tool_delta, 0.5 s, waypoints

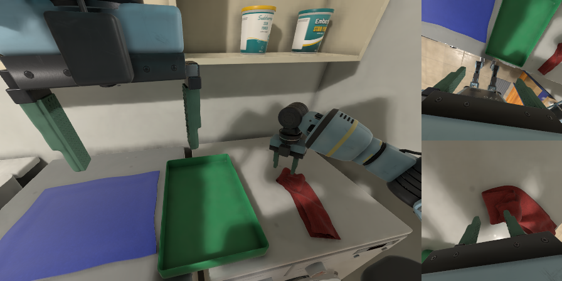R 280 400 423, 10 99 -8, 74 -13 -66, 52. L -80 100 140, 0 100 0, 95 0 32, 110. Base. Head -18 33. Camera 1305, 0 55 84, 100 0 0

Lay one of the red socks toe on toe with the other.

R502503531499500495500 L500500500 B500500500
